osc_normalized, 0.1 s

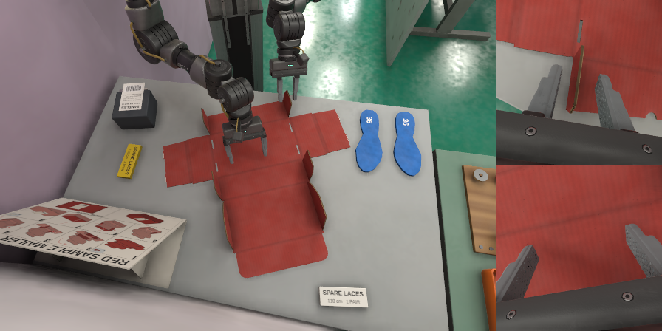R 504 -41 45, 42 4 -91, 6 -100 -1, 96. L 326 120 68, 55 -7 -83, 1 -100 9, 38. Base. Camera 866 -50 798, -40 1 -92, 15 99 -6

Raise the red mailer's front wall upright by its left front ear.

[0.027, 0.032, -0.037, 0.000, 0.000, 0.000, -0.82, -0.013, 0.002, -0.008, 0.001, -0.010, -0.003, 0.31, 0.000, 0.000, 0.000]
